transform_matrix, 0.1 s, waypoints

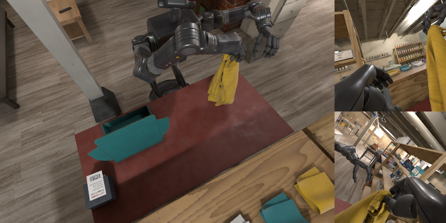R 545 -15 475, 10 45 -89, 16 87 46, 0, tips 24 57 119, 20 72 125, 6 43 123, -12 55 122, -27 57 110. L 497 234 332, 49 -57 -66, -75 10 -65, 51, tips 15 -14 124, 21 -80 125, 4 -79 125, -12 -81 122, -27 -83 109. Base. Camera 878 -420 932, -45 18 -88, 44 90 -5
right matrix: -0.982 0.156 0.104 0.545 0.187 0.874 0.448 -0.015 -0.021 0.459 -0.888 0.475; gripper: 0.000; thumb: 0.024 0.057 0.119; index: 0.020 0.072 0.125; middle: 0.006 0.043 0.123; ring: -0.012 0.055 0.122; little: -0.027 0.057 0.110
left matrix: -0.438 -0.751 0.494 0.497 -0.816 0.101 -0.569 0.234 0.377 -0.652 -0.657 0.332; gripper: 0.051; thumb: 0.015 -0.014 0.124; index: 0.021 -0.080 0.125; middle: 0.004 -0.079 0.125; ring: -0.012 -0.081 0.122; little: -0.027 -0.083 0.109
base: 0.000 0.000 0.000

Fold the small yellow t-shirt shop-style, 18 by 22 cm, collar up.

right matrix: -1.000 -0.005 0.011 0.531 0.000 0.899 0.438 -0.016 -0.012 0.438 -0.899 0.464; thumb: 0.020 0.076 0.107; index: 0.020 0.056 0.121; middle: 0.005 0.037 0.119; little: -0.027 0.058 0.110
left matrix: -0.438 -0.751 0.494 0.497 -0.816 0.101 -0.569 0.235 0.377 -0.652 -0.657 0.331; thumb: 0.015 -0.013 0.124; index: 0.021 -0.079 0.125; middle: 0.004 -0.080 0.125
base: 0.000 0.001 0.000
